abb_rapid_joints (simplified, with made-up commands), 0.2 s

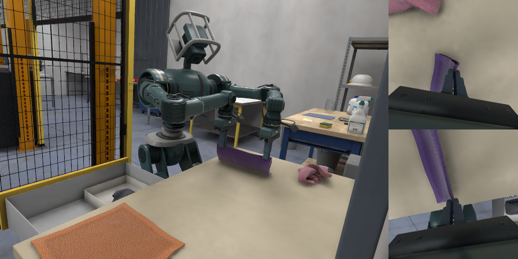R joints 82 19 -84 117 -95 96 -94, 329 -10 254, 1 1 -100, 21 -98 -1, 4. L joints 92 13 -95 72 -87 87 -109, 529 36 255, 0 1 -100, 21 -98 -1, 4. Torso joints 377. Base. Camera 1024 -820 568, -72 65 -24, 66 75 8
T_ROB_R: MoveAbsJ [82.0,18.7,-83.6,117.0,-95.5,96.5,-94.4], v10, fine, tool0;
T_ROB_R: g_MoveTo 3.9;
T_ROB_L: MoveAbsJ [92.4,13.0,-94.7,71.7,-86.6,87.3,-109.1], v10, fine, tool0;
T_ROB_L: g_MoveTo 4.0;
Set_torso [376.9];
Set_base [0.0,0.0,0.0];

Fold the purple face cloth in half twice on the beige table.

T_ROB_R: MoveAbsJ [81.1,21.5,-84.3,118.3,-96.4,95.8,-95.9], v100, fine, tool0;
T_ROB_R: g_MoveTo 0.0;
T_ROB_L: MoveAbsJ [91.4,10.0,-95.0,68.5,-87.2,86.5,-109.4], v100, fine, tool0;
T_ROB_L: g_MoveTo 0.0;
Set_base [0.2,-0.1,0.0];
